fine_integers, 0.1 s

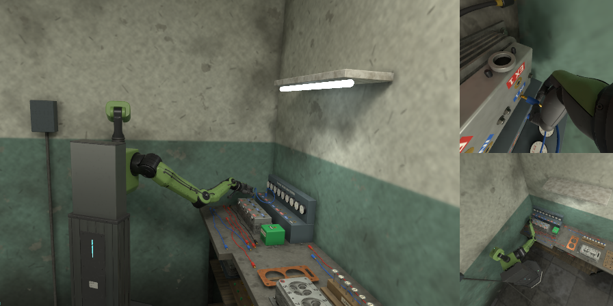R 625 -648 916, 17 -92 -35, 97 22 -11, 1, tips 18 35 106, 19 56 108, 7 45 62, -10 43 56. Base. Camera -1309 -890 1513, 96 21 -16, 22 -97 5
62507,-64823,91622,12274,16625,-9770,104,1829,3462,10590,1877,5628,10762,664,4503,6221,-999,4307,5575,0,0,0

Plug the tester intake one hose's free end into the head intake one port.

62507,-64891,91418,12283,16640,-9780,0,2104,5686,9313,2466,3245,8501,667,4421,6278,-997,4268,5608,11,0,-3
